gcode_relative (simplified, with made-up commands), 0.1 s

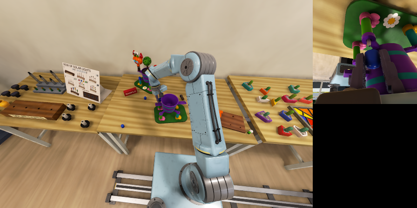R 516 225 126, -24 -21 -95, 64 -77 1, 22. Base. Camera 16 192 693, 63 6 -78, 10 -100 0

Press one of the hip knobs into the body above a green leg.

G91 G1 X0.3 Y0.0 Z-4.8 A-0.8 B0.2 C0.0 S12.5
